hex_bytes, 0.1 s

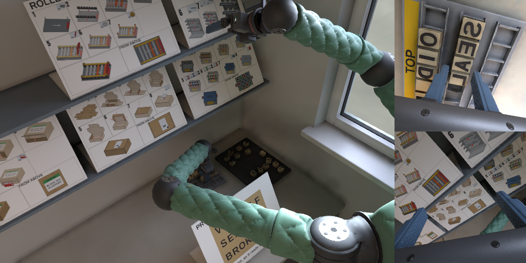R 59 496 978, -61 51 60, 79 46 41, 110. L -37 1407 1202, 0 100 0, 55 0 -84, 36. Base. Camera 1442, -3 67 74, 100 5 0

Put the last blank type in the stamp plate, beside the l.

80580580F8008008000007FF7F17CC800800800AC2800800800
